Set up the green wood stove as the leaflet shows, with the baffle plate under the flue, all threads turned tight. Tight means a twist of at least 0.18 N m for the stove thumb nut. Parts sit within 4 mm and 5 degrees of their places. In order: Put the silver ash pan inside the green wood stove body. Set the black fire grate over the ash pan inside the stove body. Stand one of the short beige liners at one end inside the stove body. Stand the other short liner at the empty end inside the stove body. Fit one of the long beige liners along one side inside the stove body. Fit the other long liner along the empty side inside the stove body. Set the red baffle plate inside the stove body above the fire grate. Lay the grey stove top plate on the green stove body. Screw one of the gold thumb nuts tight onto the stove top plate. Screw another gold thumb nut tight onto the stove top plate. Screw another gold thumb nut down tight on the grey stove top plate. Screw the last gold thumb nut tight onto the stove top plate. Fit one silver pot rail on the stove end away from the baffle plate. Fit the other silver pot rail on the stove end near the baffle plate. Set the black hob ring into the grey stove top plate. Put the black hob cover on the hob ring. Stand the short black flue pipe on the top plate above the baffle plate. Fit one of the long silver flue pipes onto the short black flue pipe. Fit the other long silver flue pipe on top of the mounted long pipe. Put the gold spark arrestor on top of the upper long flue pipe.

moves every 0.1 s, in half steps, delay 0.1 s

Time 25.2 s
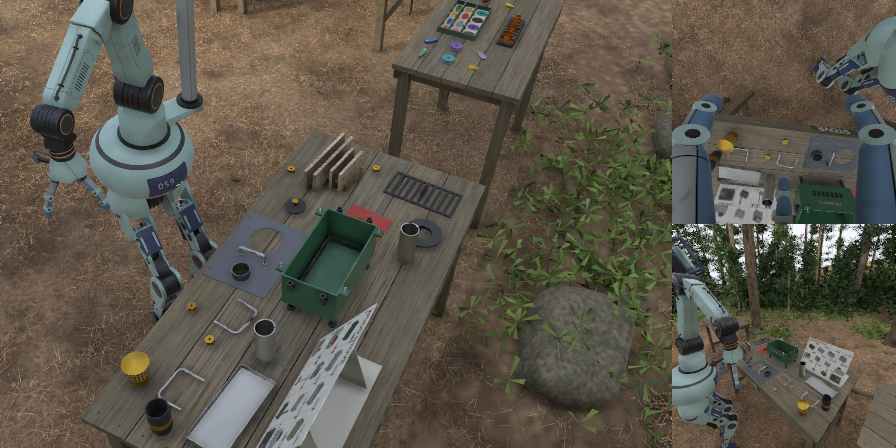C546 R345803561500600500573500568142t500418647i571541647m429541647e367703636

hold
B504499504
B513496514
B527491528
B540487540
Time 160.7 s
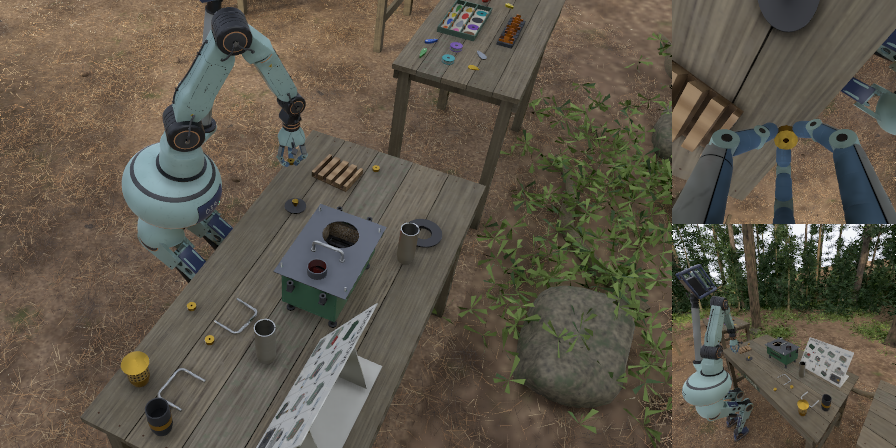C546 R479872688500600501407500538021t500484646i517510646m483509646e438738667

R507444404498524500500
R505446403498522500500
R505446403498522502500
R507448404498522502500
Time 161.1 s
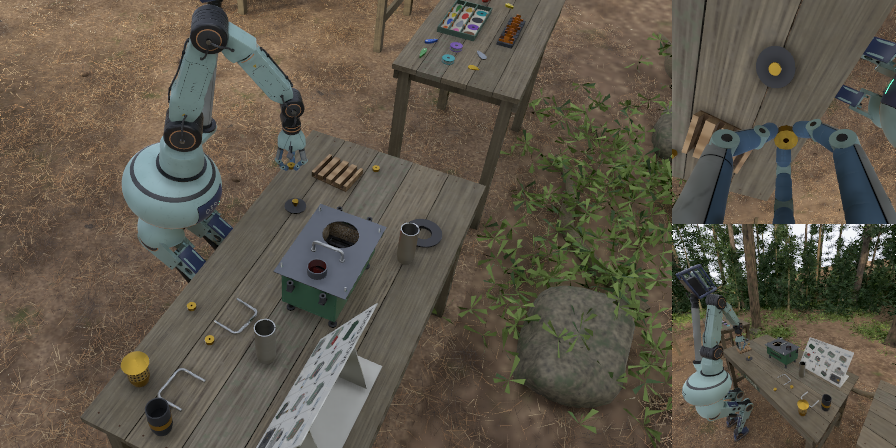C546 R480859667500600501415500553021t500484646i517510646m483509646e425732658

R507446400498524502500
R507446400498522500500t500509496i487492493m514495494
R505452412498518500500
R503460425498512502500
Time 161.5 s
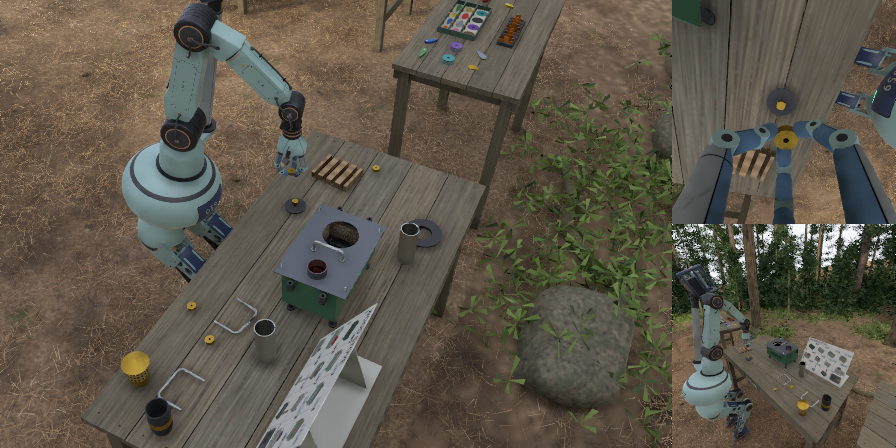C546 R482847644500600501426499567021t500484646i518510646m483510646e415730656

R503470446
R504480464
R501490482
hold
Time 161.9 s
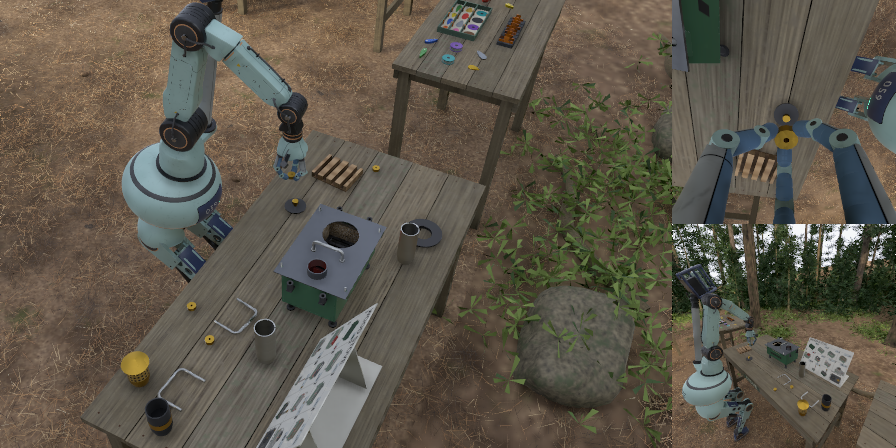C546 R482842636500600501427499569021t500484646i518510646m484510646e414730656

R500500498
hold
hold
B505500500
Ri485493492 B517501500
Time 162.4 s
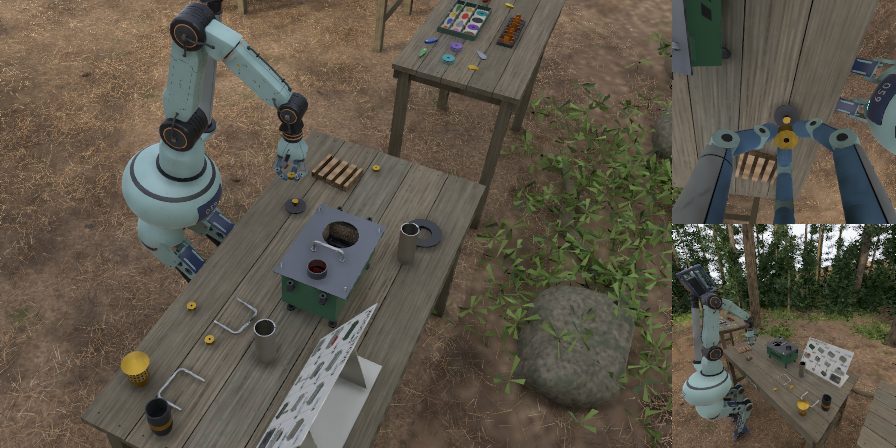C546 R482842635499600500427500569021t500484646i518510646m484510646e414730656

B533502500
B544502499
B547502499
B540501499
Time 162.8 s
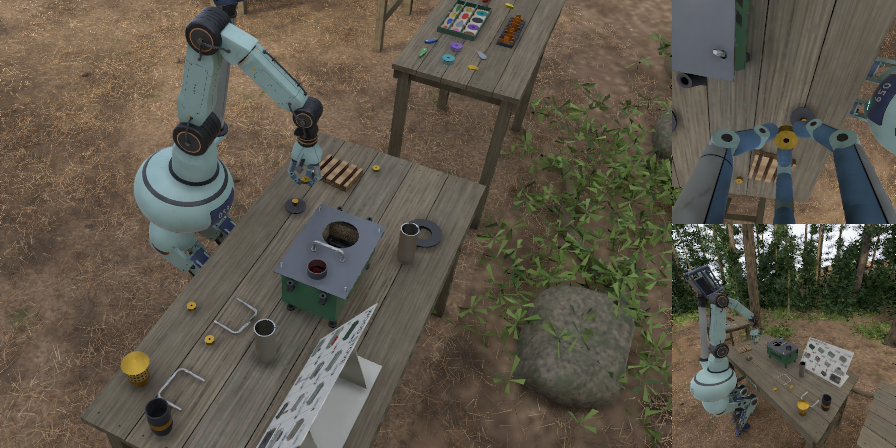C546 R496842630499600500427500569021t500484646i517510646m484510646e425730651

B525501500
hold
hold
hold
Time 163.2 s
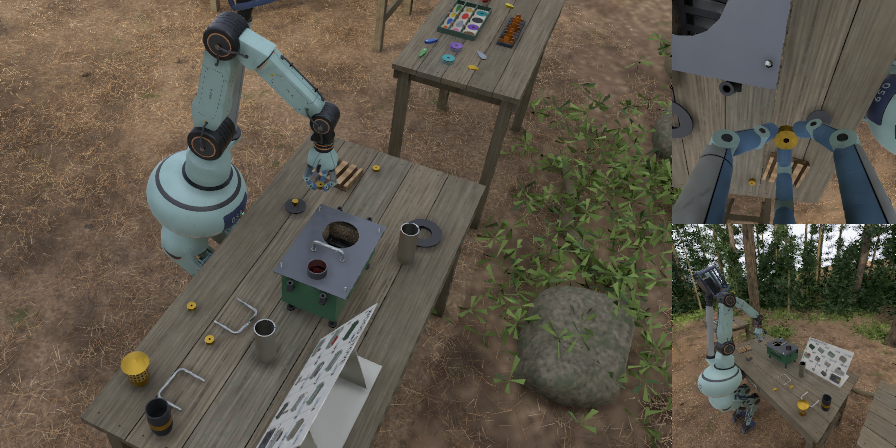C546 R505842626499600500427499569021t500484646i517510646m483510646e437730647

hold
hold
hold
hold
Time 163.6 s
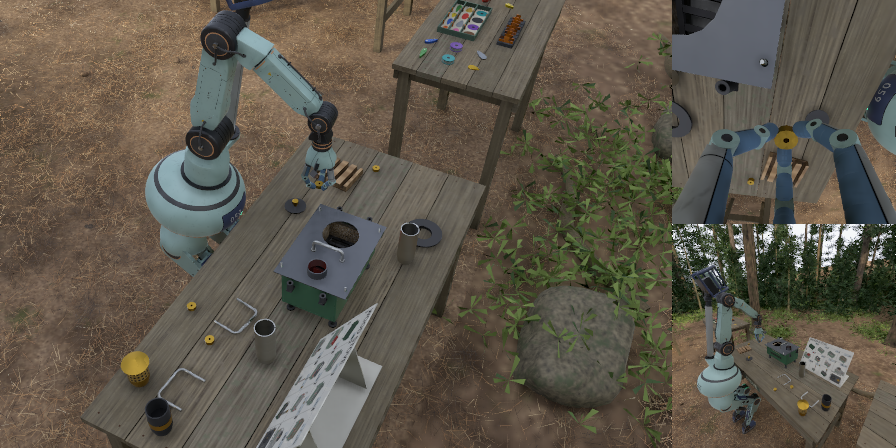C546 R504842626499600500427499569021t500484646i517510646m483510646e436730647

R499482492
R501466480
R503470450
R504484421
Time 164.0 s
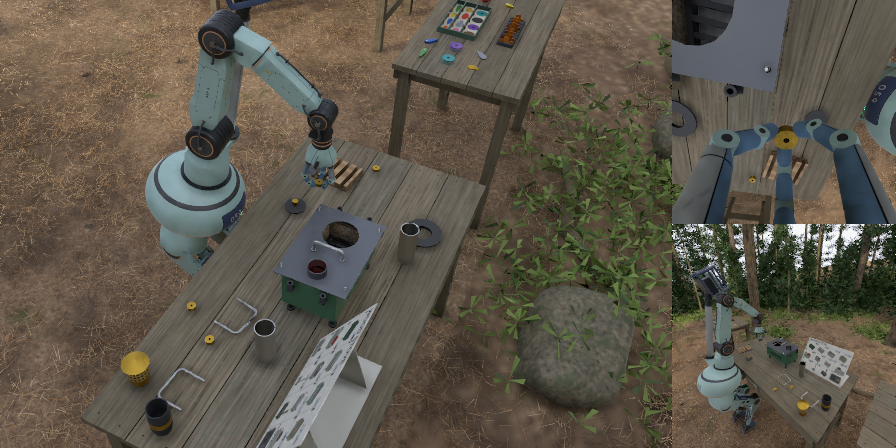C546 R504837623500600500427500569021t500484646i517510646m483510646e435729647

R504498419
R503506436500500500500
R499506457
R500504476
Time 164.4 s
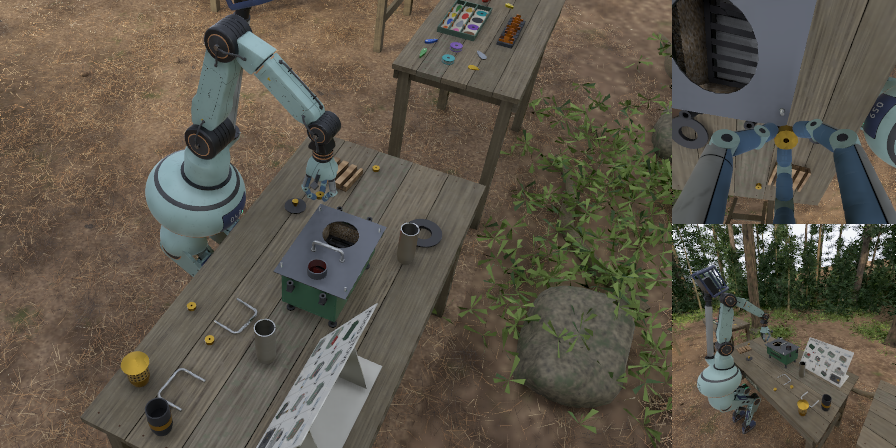C546 R505837608500600501427499569021t500484646i517510646m483510646e439731645

R500502490
hold
hold
hold
hold
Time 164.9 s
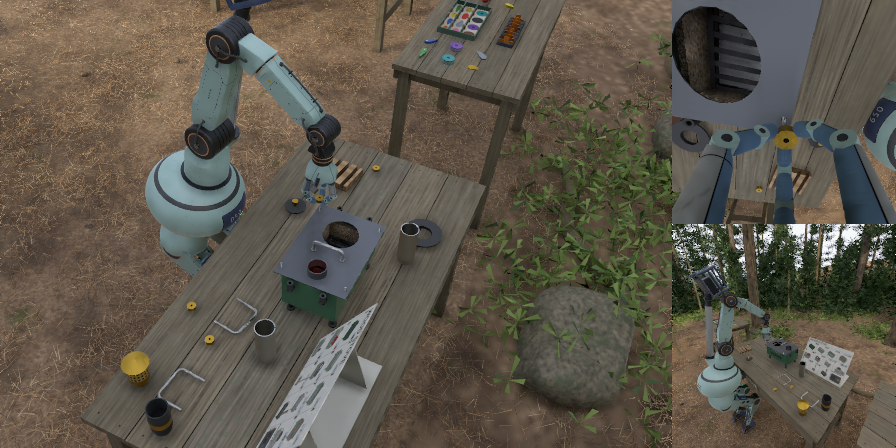C546 R505838605500600500427499569021t500484646i517510646m483510646e441731644

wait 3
R500508500
R500516500
R502520498
R502520498t500508497i486493493m514494493
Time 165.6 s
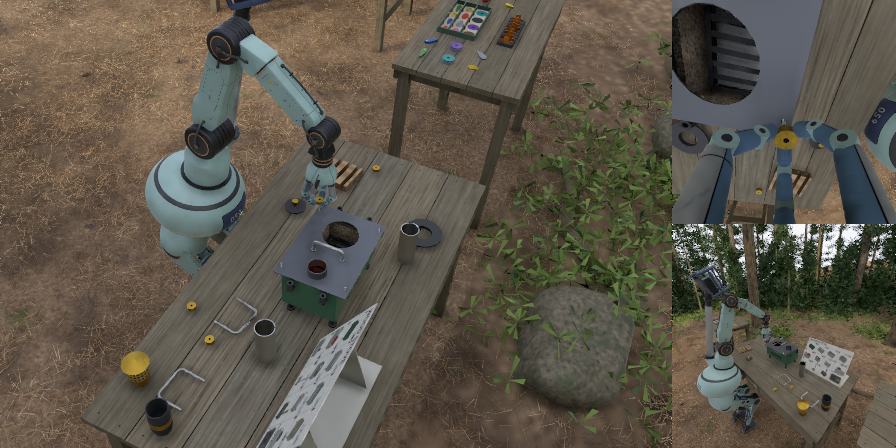C546 R505840605500600500427499569021t500484646i517510646m483510646e441731643

R500520500
R500518500
R500512500
R500506500
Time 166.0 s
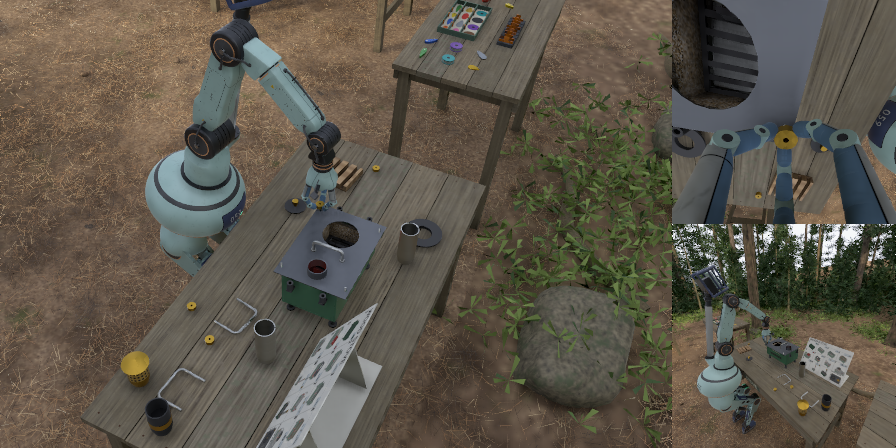C546 R505844605499600500427499569021t500483646i517510646m484510646e444732642

hold
hold
hold
R500506500
R500512500500504500500
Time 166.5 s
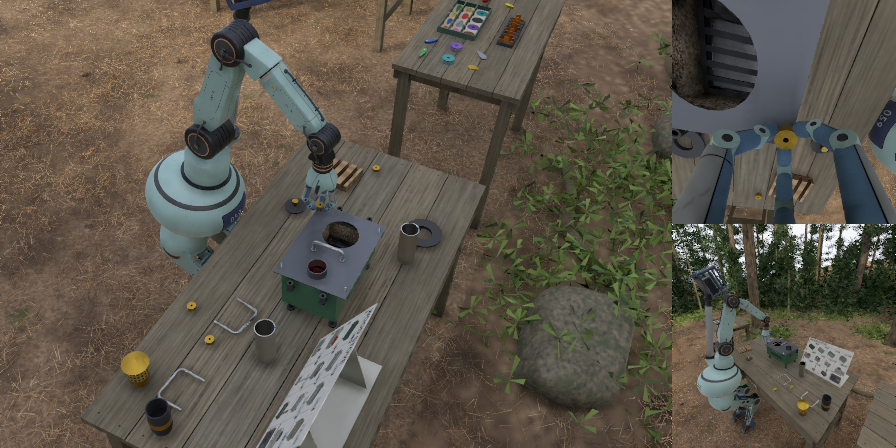C546 R505844605500600500427499569021t500483646i517510646m484510646e444732642

R500510500500524500500
R500504500500548500500
R498500500500578500500t500508497i486494494m513495494
R498500500500600500500
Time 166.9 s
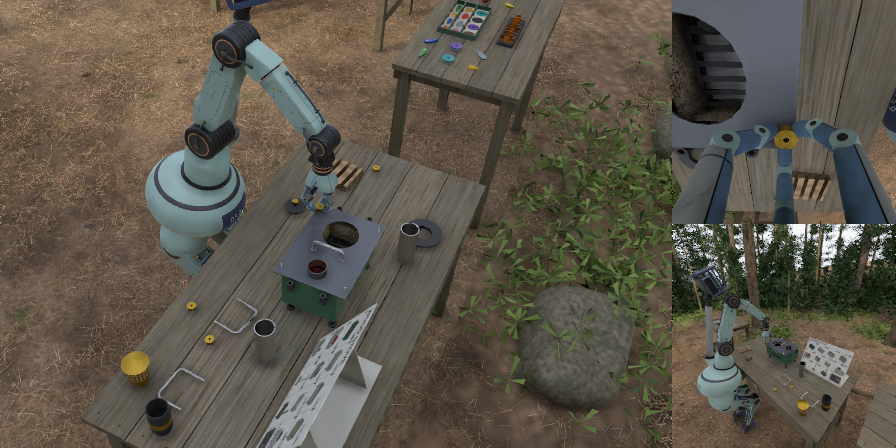C546 R505846605500600500447500585021t500483646i518509646m484510646e445733641

R496500499500608502500
R496500499500612502500
R498502502500614500500
R498500502500610500500i486496494m512493494
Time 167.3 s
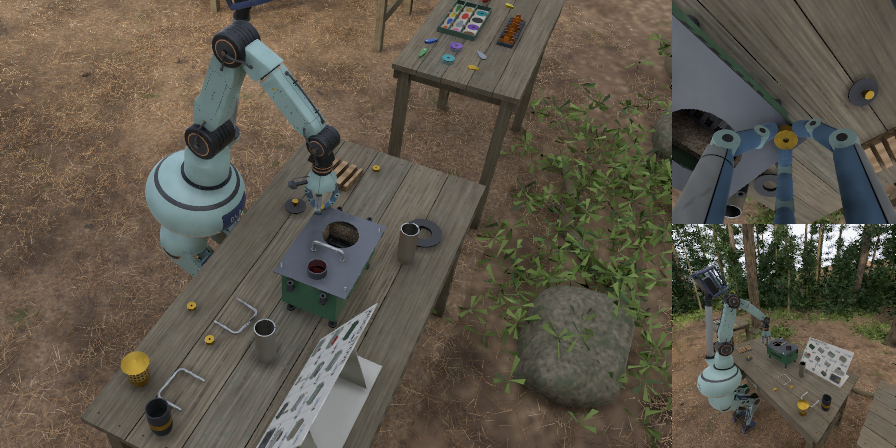C546 R505846605500600500536500593022t500483647i518509646m484511646e444732641

R498500502502612500500
R498502502500612500500
R497500504500614500500
R499500504500610500500
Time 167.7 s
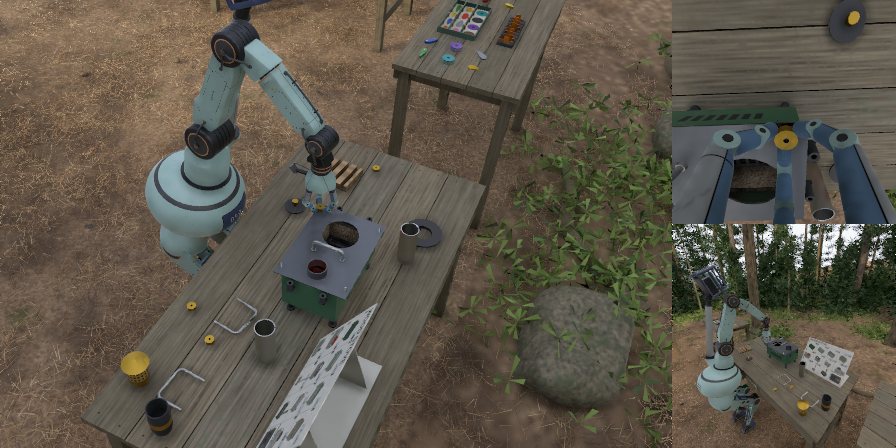C546 R504846605500600500589500545022t500483647i517510646m483510646e444732641

R500500502500612500500
R500500502500612500500
R500500502500610500500
R500500502500612500500
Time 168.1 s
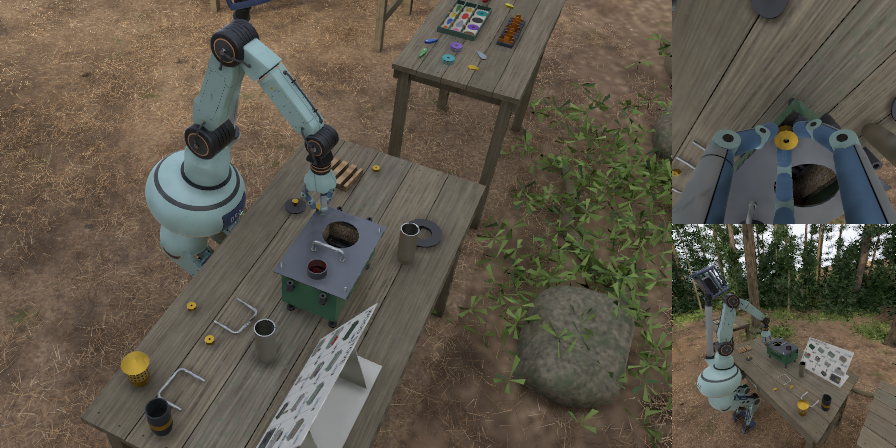C546 R504846606500600500594500465022t500484647i517510646m483510646e444732642

R502500502500612500500
R502500502500612500500
R502500500500612500500
R502500500500612500500
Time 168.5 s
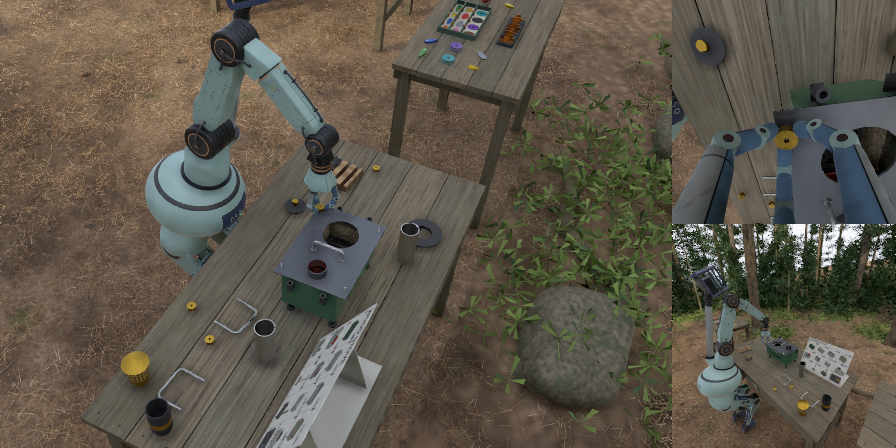C546 R504846606500600500536500407022t500484646i517511646m483510646e444732642

R502500500500612500500
R502500500500612500500
R502500500500610500500
R500500500500612500500
